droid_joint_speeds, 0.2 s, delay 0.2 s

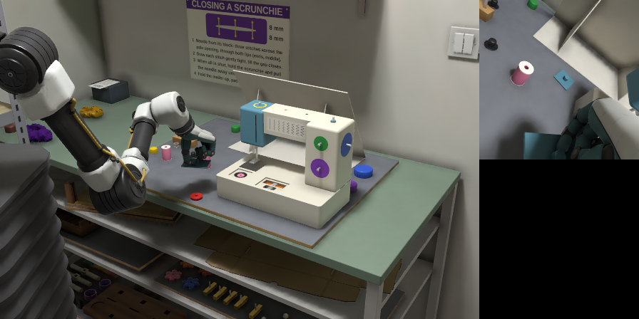R joints 10 20 97 -1 -79 37, 475 -398 902, -3 1 -100, 81 -58 -4, 3, tips 17 33 106, 18 58 108, 7 43 71, -10 41 64, -21 39 57. Torso joints 431. Base. Camera -916 -668 1570, 90 10 -42, 9 -100 -2

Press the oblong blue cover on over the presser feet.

[-0.47, 0.87, 0.45, 0.58, -0.25, 0.90, 0.98, 0.000, 0.000, 0.000, 0.000, 0.000, 0.000, 0.000, 0.000, 0.000, 0.000, 0.000, 0.000, 0.000, 0.000, 0.000, 0.000, 0.000, 0.000, 0.00]
